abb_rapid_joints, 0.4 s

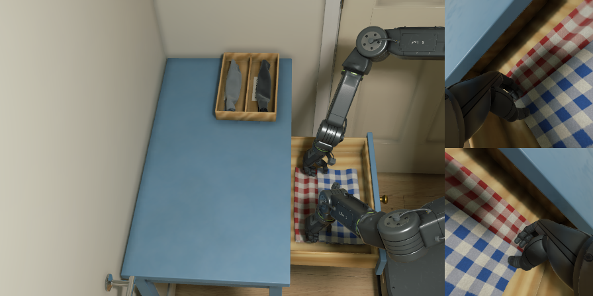R joints 81 22 -125 82 -112 47 -100, 500 -104 702, -40 3 -92, 91 -6 -40, 27, tips 12 19 104, 18 59 105, 3 59 105, -11 59 102, -23 61 92. L joints 78 26 -121 84 65 -48 74, 496 117 702, -40 0 -92, -92 0 40, 27, tips 12 -20 105, 17 -59 105, 3 -59 105, -11 -59 102, -23 -61 92. Torso joints 695. Base. Camera 628 892 2154, 11 -60 -79, -99 -9 -8
T_ROB_R: MoveAbsJ [80.6,22.3,-125.3,82.3,-112.3,46.9,-100.1], vmax, fine, tool0;
T_ROB_R: g_MoveTo 27.4;
T_ROB_R: Set_thumb [12.5,19.4,104.4];
T_ROB_R: Set_index [17.5,59.3,105.0];
T_ROB_R: Set_middle [3.1,59.5,105.2];
T_ROB_R: Set_ring [-10.8,59.5,101.9];
T_ROB_R: Set_little [-23.3,61.4,91.9];
T_ROB_L: MoveAbsJ [78.4,26.1,-121.3,84.0,65.3,-48.3,74.0], vmax, fine, tool0;
T_ROB_L: g_MoveTo 26.5;
T_ROB_L: Set_thumb [12.2,-19.8,104.6];
T_ROB_L: Set_index [17.5,-58.9,104.9];
T_ROB_L: Set_middle [3.4,-58.9,105.2];
T_ROB_L: Set_ring [-10.7,-59.3,102.2];
T_ROB_L: Set_little [-23.1,-61.4,91.9];
Set_torso [695.0];
Set_base [0.0,0.0,0.0];

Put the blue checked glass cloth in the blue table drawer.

T_ROB_R: MoveAbsJ [82.6,23.7,-125.4,86.4,-116.4,47.8,-95.9], vmax, fine, tool0;
T_ROB_R: g_MoveTo 34.5;
T_ROB_R: Set_thumb [12.4,15.4,104.5];
T_ROB_R: Set_index [17.5,63.3,105.0];
T_ROB_R: Set_middle [3.1,62.5,105.2];
T_ROB_R: Set_ring [-10.8,63.5,101.9];
T_ROB_R: Set_little [-23.3,65.4,91.9];
T_ROB_L: MoveAbsJ [80.3,27.8,-121.2,88.7,60.3,-49.7,78.8], vmax, fine, tool0;
T_ROB_L: g_MoveTo 34.3;
T_ROB_L: Set_thumb [12.2,-15.8,104.6];
T_ROB_L: Set_index [17.5,-62.8,104.9];
T_ROB_L: Set_middle [3.3,-62.7,105.2];
T_ROB_L: Set_ring [-10.8,-63.8,102.2];
T_ROB_L: Set_little [-23.1,-65.4,91.9];
